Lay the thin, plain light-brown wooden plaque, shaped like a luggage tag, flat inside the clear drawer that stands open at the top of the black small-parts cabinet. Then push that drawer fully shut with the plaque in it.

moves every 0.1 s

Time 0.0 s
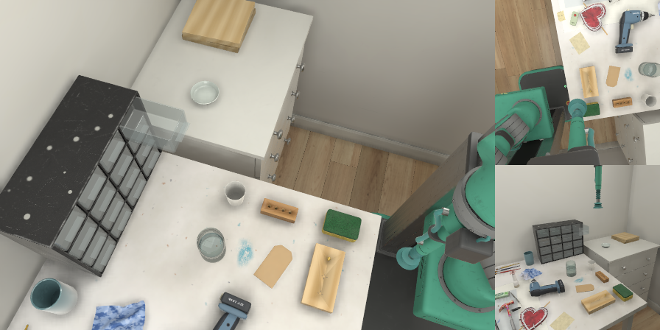C563 R555647281500600500405500531040e635622294

hold
R498505502
R495513504
R490524508500501500500
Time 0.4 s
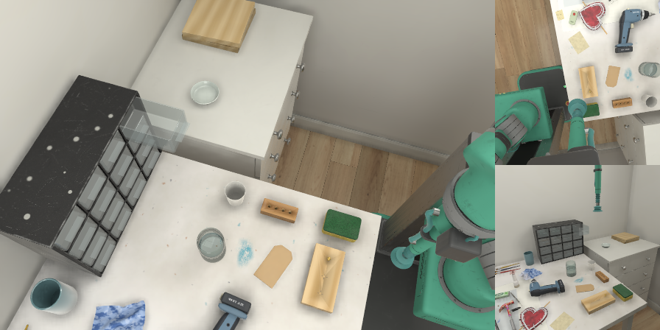C563 R554650282500600500405500531040e636622295

R485535512500503500500
R482542515500504500500
R481546516500505500500
R481548516500506501500
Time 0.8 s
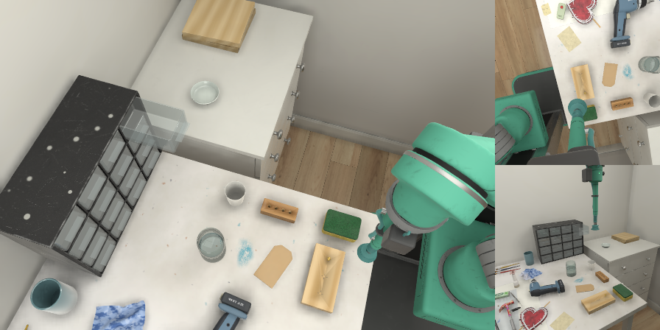C563 R546670289501600499407501538040e637622295

R480548516501506501500
R480548517501505501500
R480549517500505501500
R480548517500506501500
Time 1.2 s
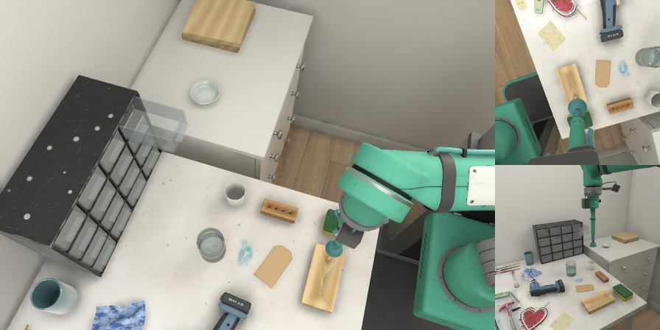C563 R537692297500600499411501546040e634623296

R480547516501506501500
R481548516501506501500
R482549516500506501500
R483550514500506501500
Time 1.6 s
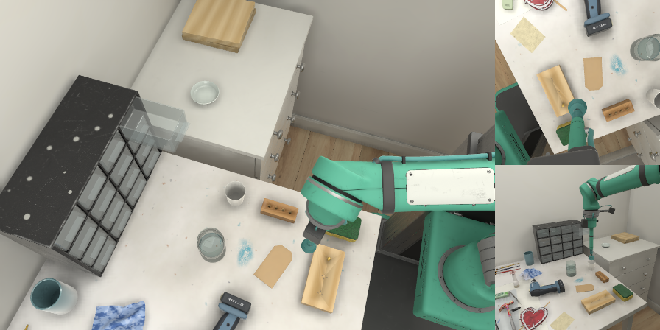C563 R529714304501600499416501554040e625625297

R485551513501506500500
R486550512501505501500
R487551511500504501500
R489550510500503501500
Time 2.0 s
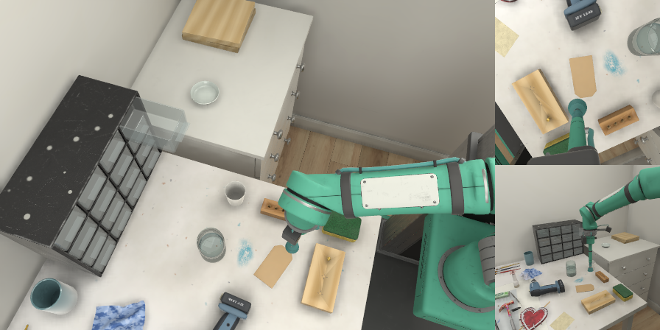C563 R523737309501600499420501560040e614629299

R490550508501502501500
R492541506
R495529505
R497516503500500501500
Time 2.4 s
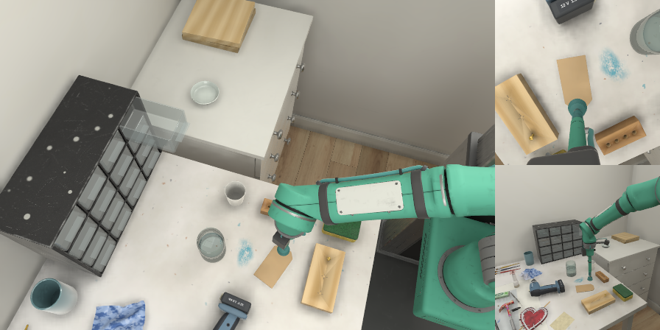C563 R520753312501600500421500561040e605633301

hold
hold
hold
hold
hold
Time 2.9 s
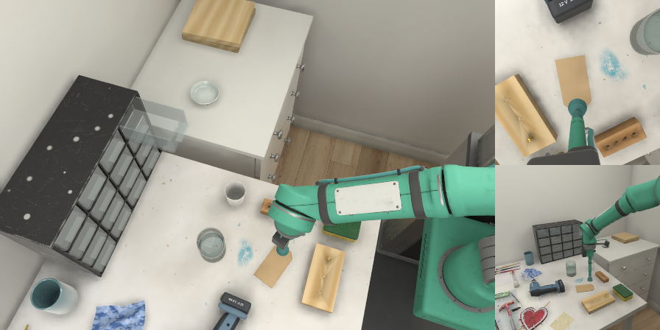C563 R520754312500600500421500561040e605634301

hold
R501499499
hold
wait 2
R500506499
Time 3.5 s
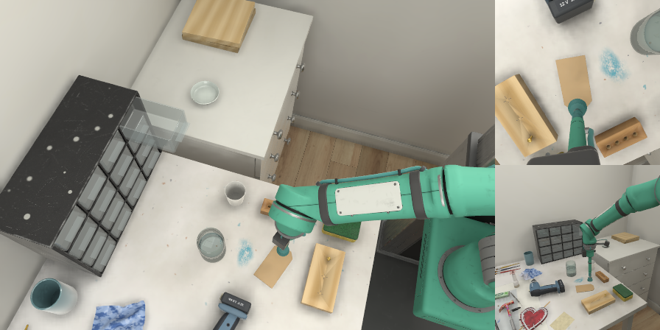C563 R520754312500600500421500561040e605634301

R500515499
R500523499500499500500
R500526499
R501522499
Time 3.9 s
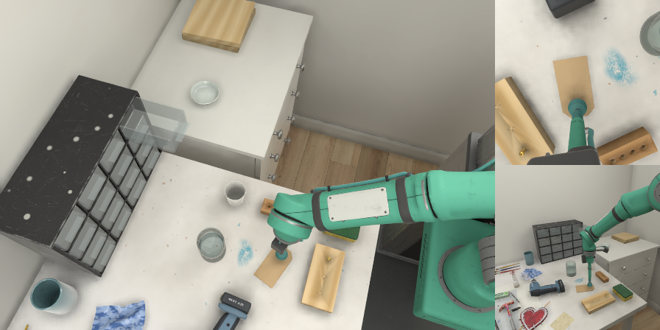C563 R520765311501600500420500560040e601636301

R500515499
R500510499
R500508500
R501505500
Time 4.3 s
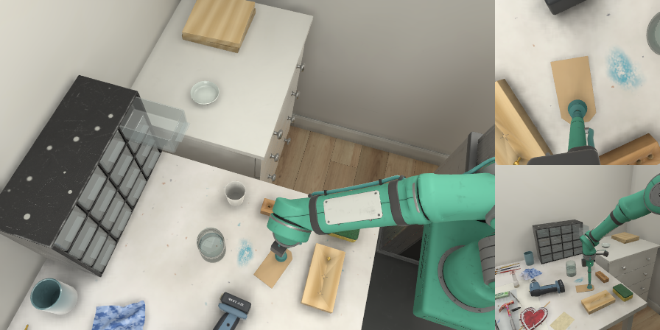C563 R520769311500600500420500560040e599638301

hold
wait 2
R501500500500500500460
hold
hold
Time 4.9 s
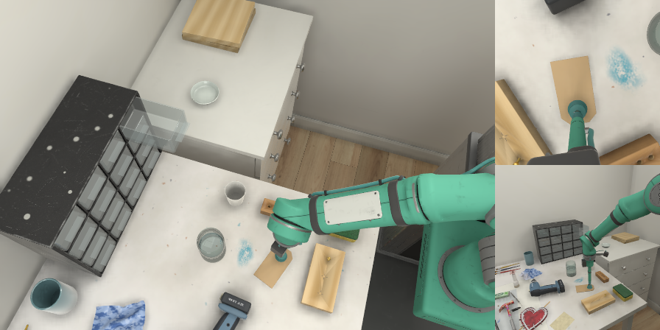C563 R520769311500600500420500560040e599638302

hold
hold
hold
R500500500
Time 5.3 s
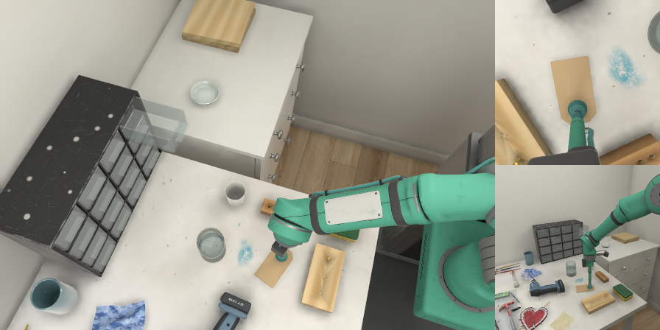C563 R520769311500600500420500560000e598638302

hold
hold
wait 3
R498501500
hold
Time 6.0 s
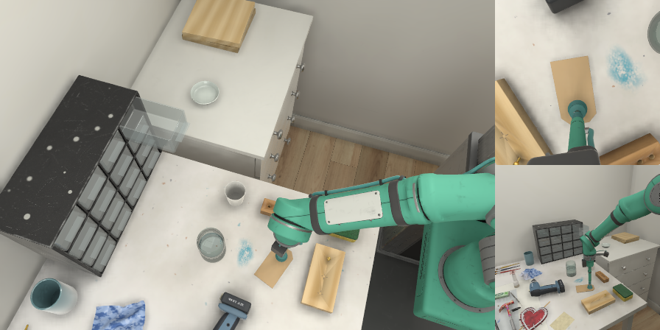C563 R520769311500600500420500560000e598638302

hold
hold
R499500500
R499496500e499494500
R500490500e499488500
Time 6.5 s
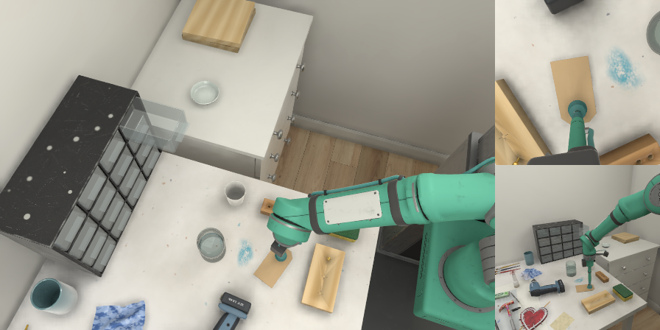C563 R520768311500600500420500560000e598637302

R500485500e499484500
R500481499e499480500
R499475499e500477500
R499472500e502476500
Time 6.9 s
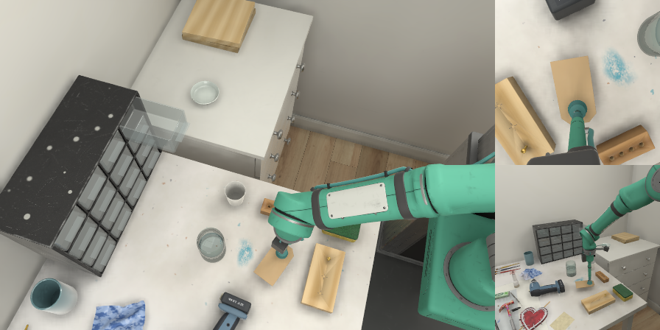C563 R520761311500600500420500560000e598629302

R500473500e502477500
R500477500e500478500
R499478499e499478500
R499478499e499478500
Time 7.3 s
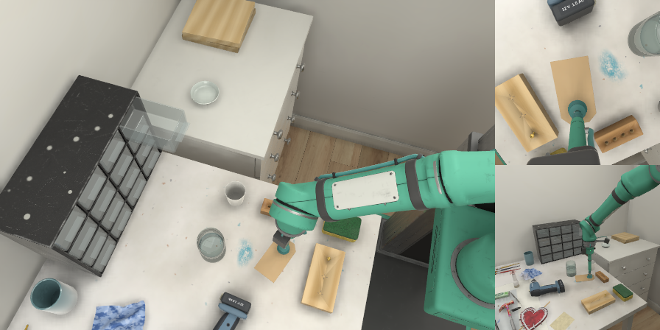C563 R520749311500600500420500560000e599618302

R499478500e500478500
R500479500e500479500
R500479500e500479500
R499478500e500479500
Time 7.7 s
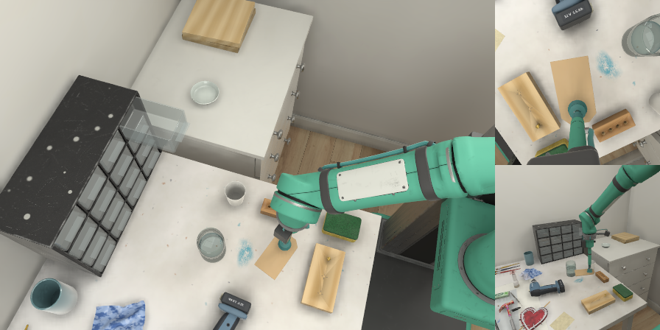C563 R520739311500600500420500560000e599609302

R499479500e500479500
R500480499e499480500
R500479499e500480500
R499480499e499480500
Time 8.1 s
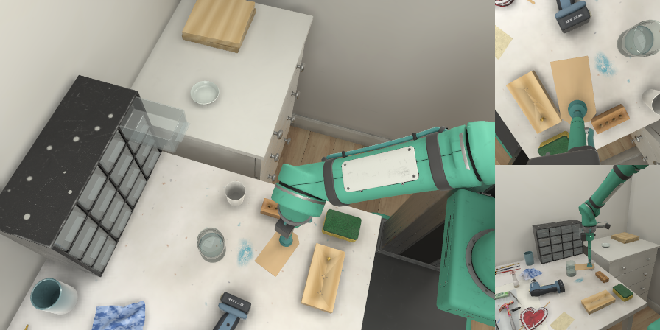C563 R520730311500600500420500560000e599600302

R499480500e499480500
R499480500e500480500
R500480500e500480500
R500482499e499481500
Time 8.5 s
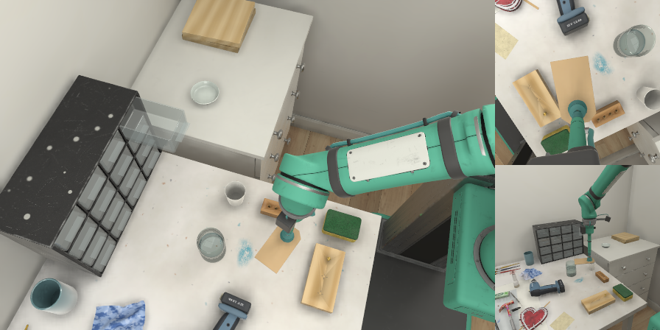C563 R520721311500600500420500560000e599591302

R499487499e497483500
R499494500e497490500
hold
R500499500
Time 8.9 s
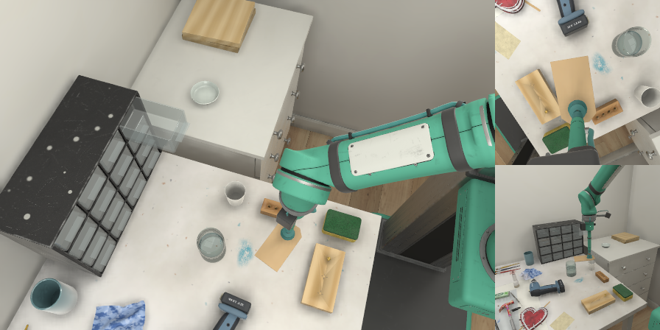C563 R520718311500600500420500560000e597586302

hold
hold
hold
R493495505
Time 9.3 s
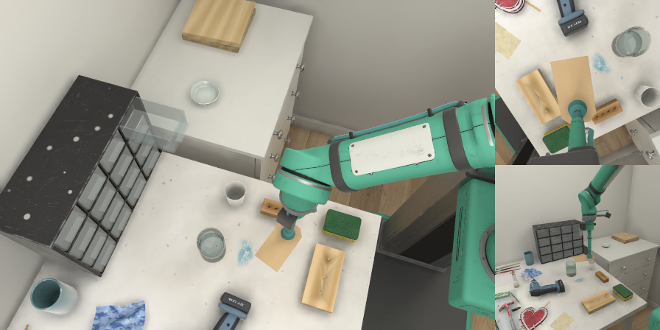C563 R520718312500600500420500560000e598586302

R485490511500502500500
R477485518499507502500
R472483522499512503500
R470481524499515505500
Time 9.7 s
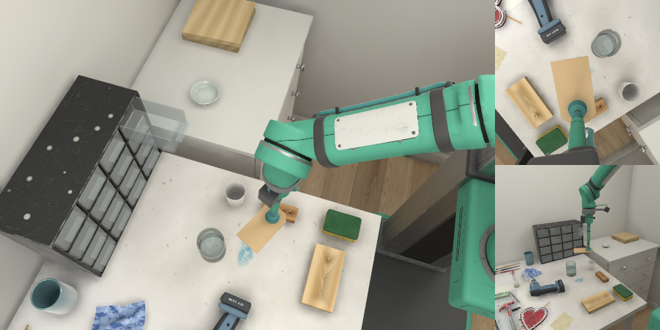C563 R511712319498600499426499568000e595588305

R471482523499516505500
R472481523499517505500
R471481523499518505500
R471482522499518505500
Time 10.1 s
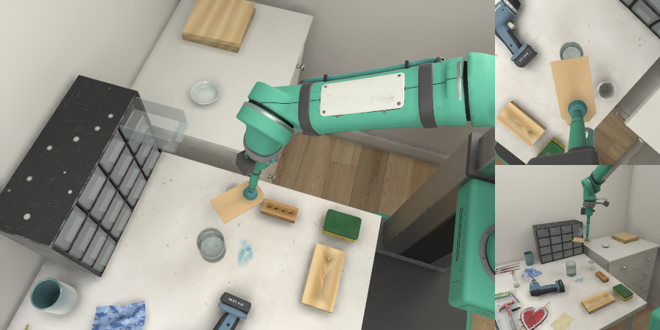C563 R497703331489599499450496586000e591589309

R471482522499517506500
R471482523498517506500
R472482523498518505500
R472483522499518505500
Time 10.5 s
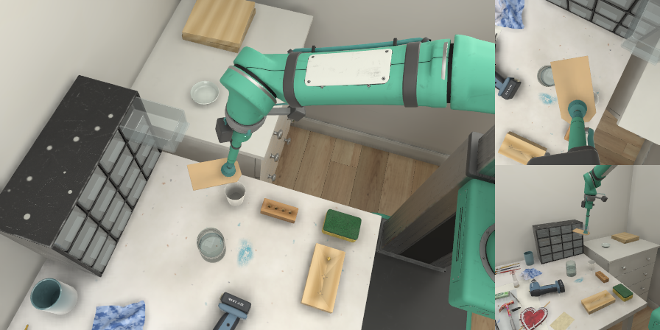C563 R487696340482598500471495596000e588592313

R471483522499517505500
R470484523499517505500
R470486524499518506500
R469488523499518506500
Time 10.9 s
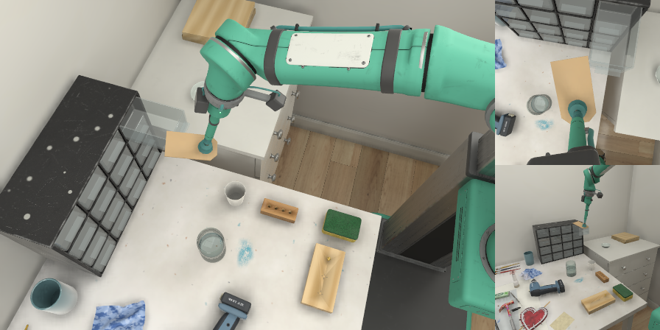C563 R473688352475597504502496600000e582597317

R468490524499517506500
R467494526499517505500
R467495527499516505500
R470498523499512504500
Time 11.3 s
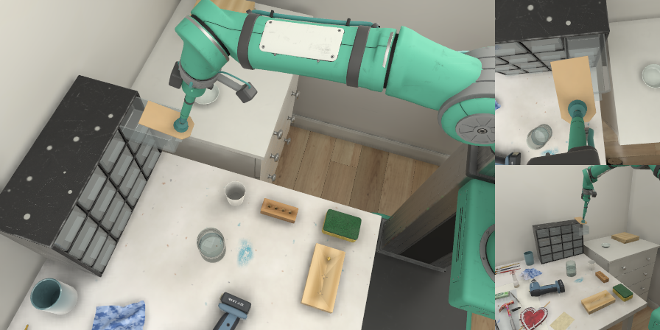C563 R459685363470595509526499596000e573606322

R474501520500507503500
R475502519500504502500
R478502517
R481503514
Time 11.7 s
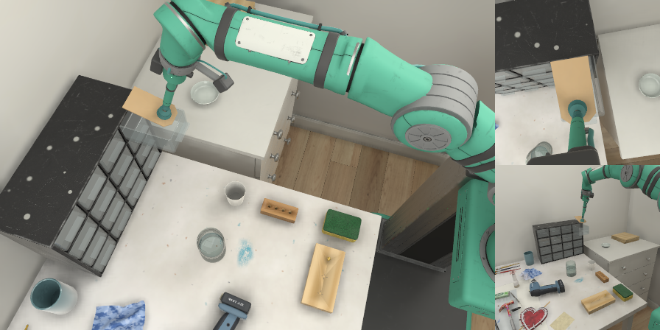C563 R450686371469594510531500595000e564620328

R488502508
hold
hold
hold
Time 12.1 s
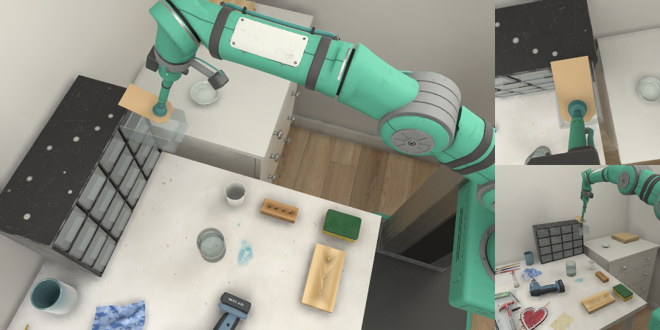C563 R448686373468594510531500595000e561626329

hold
hold
R499509500500500499500
R499519500500499498500
R499527499499499497500
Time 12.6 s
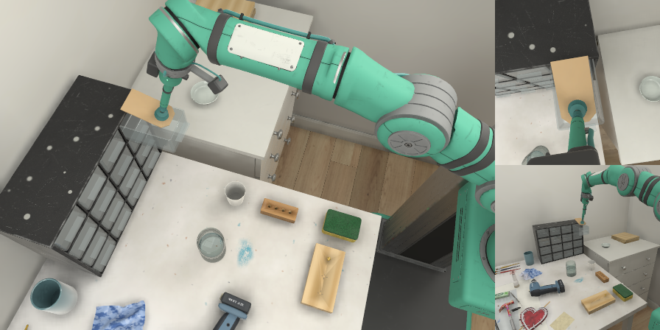C563 R448692373470595510530500595000e560628330

R499529499499500497500
R499531500499500497500
R499530500499500497500
R500525500
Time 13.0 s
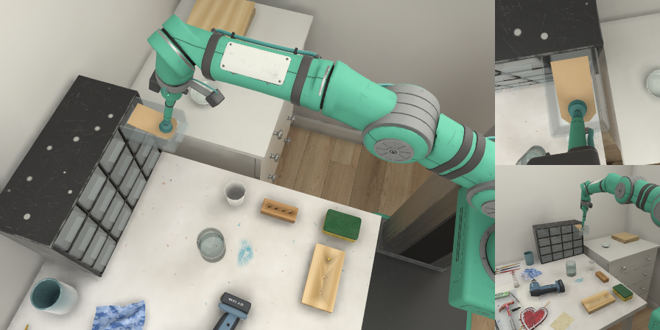C563 R449703373474596508531500595000e557635331

R499517500500500499500
R499509500500500499500
R499510499500500498530
hold
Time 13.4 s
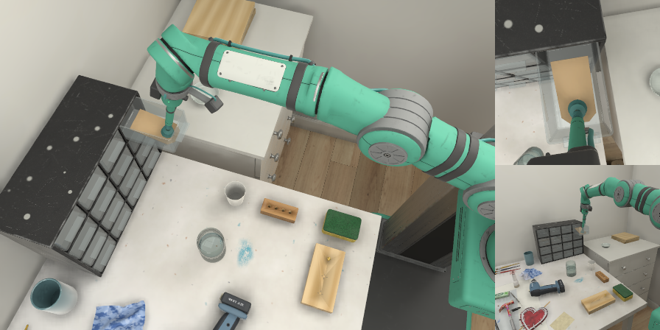C563 R449709373476597508531499595000e556638331

hold
R499501500
hold
hold
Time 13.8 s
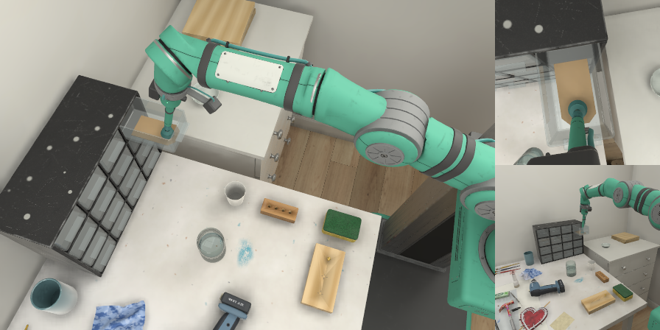C563 R448710373476597508531500595040e556639331

hold
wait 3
R503498499
hold
hold
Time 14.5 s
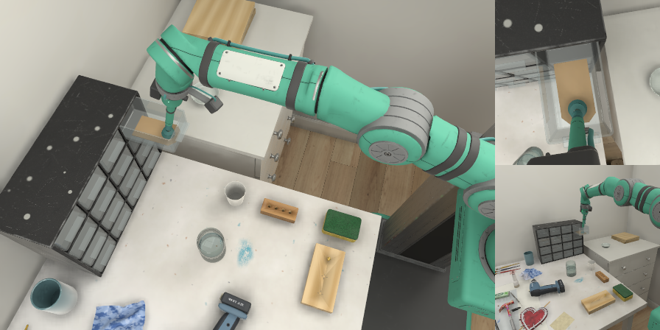C563 R449709373476597508531499595040e557637331

hold
hold
R501489499501500503500
R501480499502500507500e517460495
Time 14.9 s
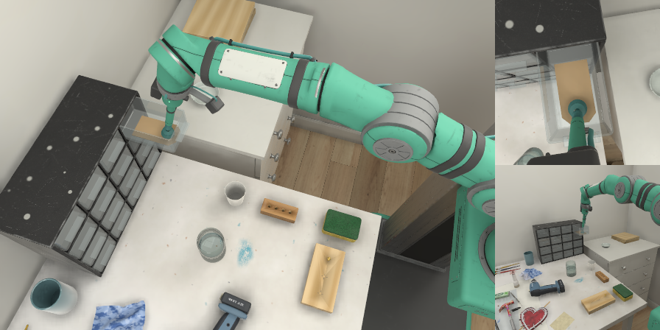C563 R449707373473596509531499595040e558634330

R501471499502500509500e522453494
R502472499502500509500
R501472499503500510500
R506471498503500510500
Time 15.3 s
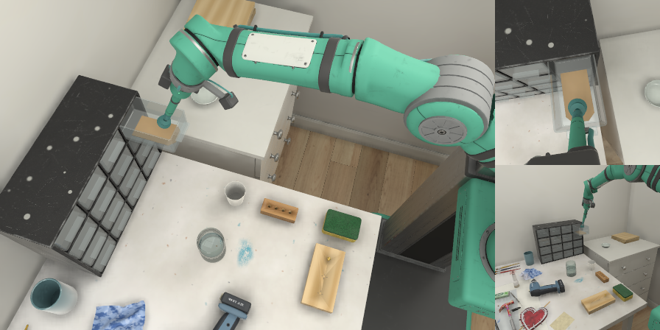C563 R449695372460591513530500595040e567615327

R512470496503501509500
R521476493502501507500
R529486490502500505500
R533495489501500503500
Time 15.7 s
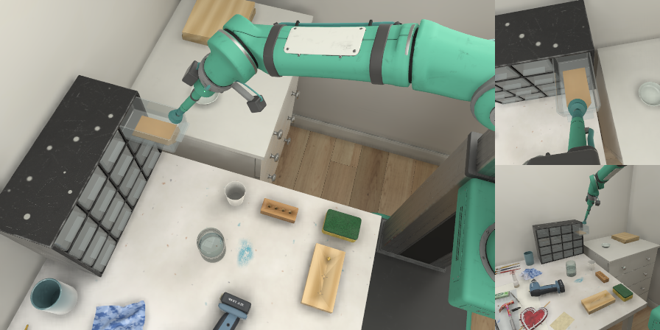C563 R457687370451586516531500595040e581599322

R534503488501500503500
R528512491501500503500
R517519495501500503500
R502523499
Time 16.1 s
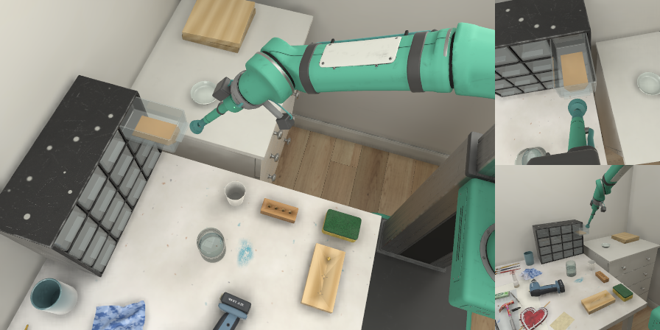C563 R469694366446583518531500595040e591592318

R489521503500500501500
R479515506
R474507508
R471502508
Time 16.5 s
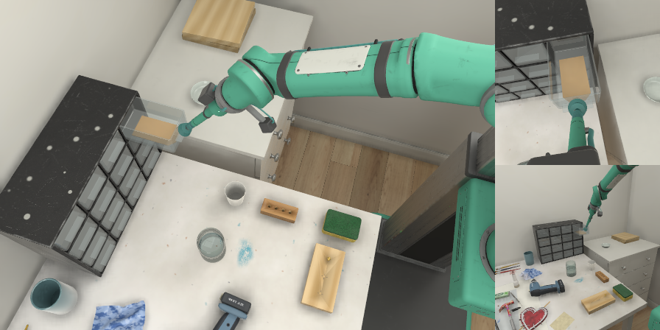C563 R461699369446582517531500595040e584599321

R472499508
R473499508
R473498507
R473499507
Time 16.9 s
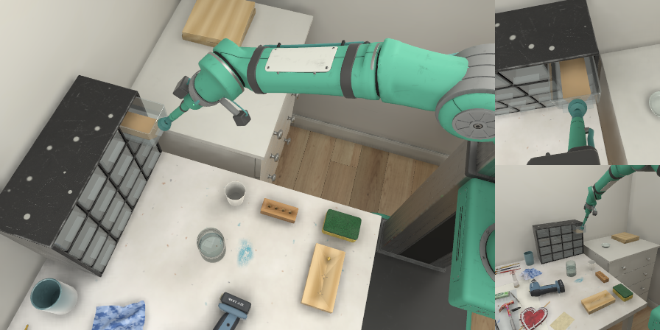C563 R447700373446583517531500595040e574608325

R473499508
R475499507
R477498506
R481498505
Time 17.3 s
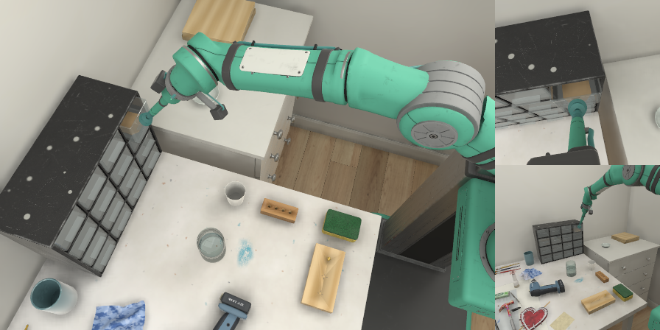C563 R436700377446583517531500595040e566619328

R486498504
R490498503
R491498502
R494499501
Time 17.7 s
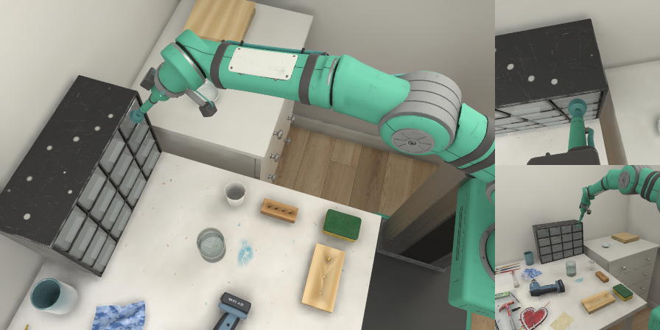C563 R431700378446582517531500595040e562626329

hold
R500498500
hold
hold
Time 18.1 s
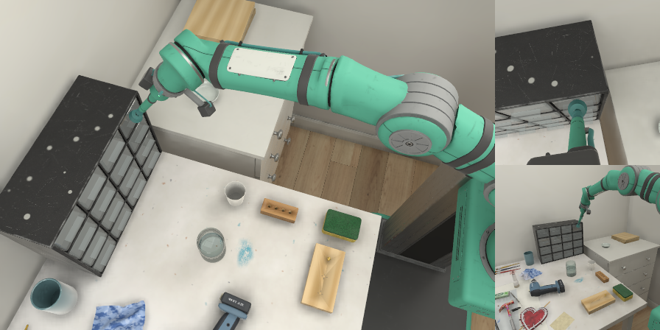C563 R431700379446582518531500595040e561627329

hold
R509497497
R519495494
R528490491
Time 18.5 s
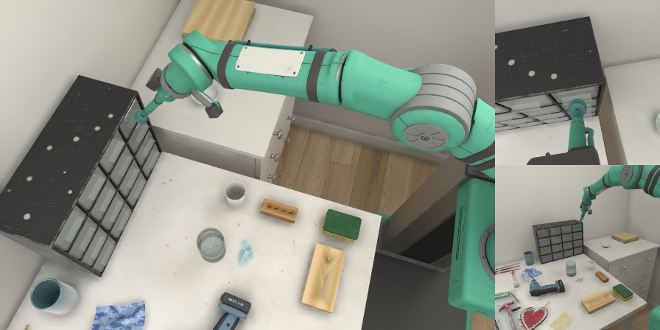C563 R436699377445582518531500595040e564621328

R532487489
R534483488
R534479488
R529480491
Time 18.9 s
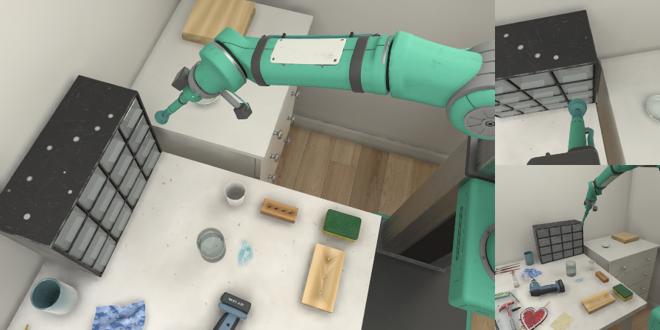C563 R448692373445582518531500595040e577605324

R521484493
R511491496
R504496498
hold
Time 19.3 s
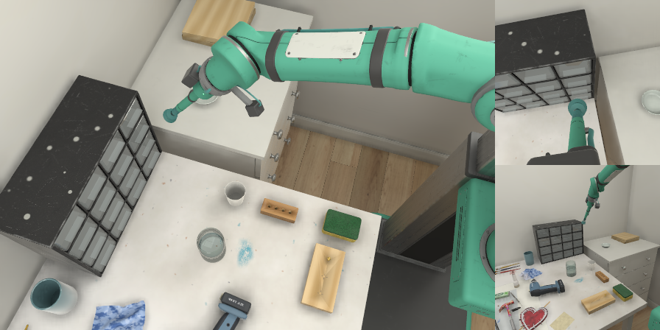C563 R454688371445582518531500595040e582600322

hold
hold
hold
hold
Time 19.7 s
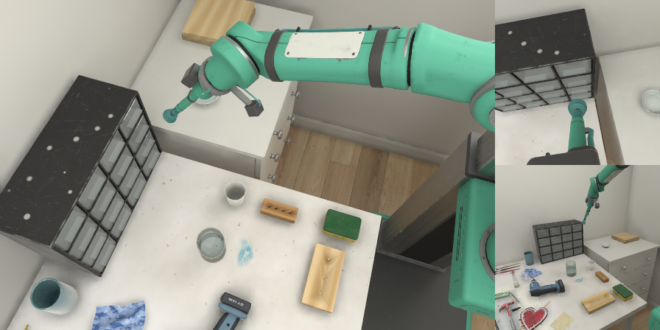C563 R454688371446582518531500595040e581600322

hold
hold
hold
hold
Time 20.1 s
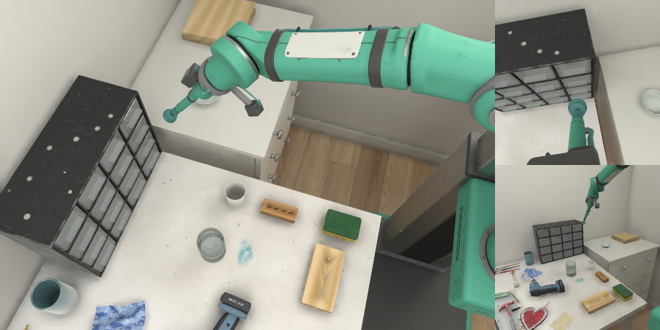C563 R454688371446582518531500595040e581600322

done
